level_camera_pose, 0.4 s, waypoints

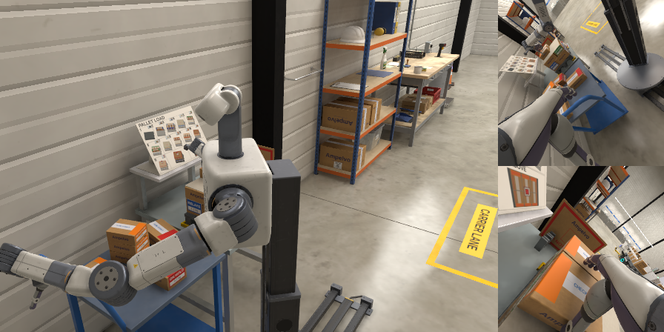R -179 916 2004, 20 97 11, 54 -21 81, 96, tips 15 -22 118, 21 115 119, 4 116 119, -13 116 116, -28 113 96. L -598 873 984, -11 99 6, -59 -2 -81, 96, tips 15 28 114, 21 -121 114, 4 -122 115, -13 -122 112, -28 -118 91. Base. Camera 1202, 0 41 91, 100 1 0
R455729751520597511554479581096t500500500i500500500m500500500r500500500l500500500 L350718496489599506441498419096t500500500i500500500m500500500r500500500l500500500 B500500500

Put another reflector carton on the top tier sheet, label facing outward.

R453721748520597512552479583096t498494496i500506495m500506496r500506495l500506495 L351718496t500499500
